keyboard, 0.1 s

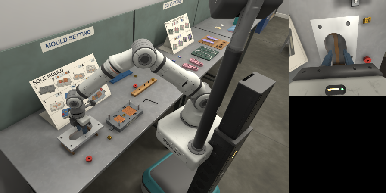R -279 823 677, 0 100 0, 79 0 -61, 36. Base. Camera 885, 4 64 77, 100 -6 0

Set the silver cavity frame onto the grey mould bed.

> d15 r11 w12 z24
